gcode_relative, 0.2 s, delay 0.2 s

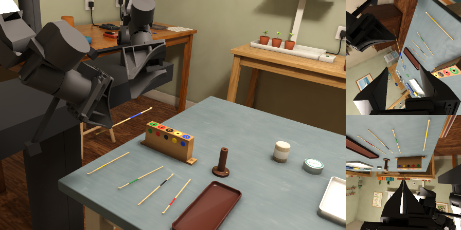R 314 -116 147, 32 79 -52, -92 39 3, 2. L 288 3 195, 61 -57 -55, -23 53 -81, 75. Camera 711 -583 453, -42 81 -41, 86 50 9

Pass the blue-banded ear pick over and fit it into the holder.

T1 G91 G1 X-0.3 Y-0.1 Z-0.3 A0.0 B0.0 C0.0 S0.0
T2 G91 G1 X7.3 Y-10.3 Z-15.8 A-1.5 B1.9 C2.8 S75.0
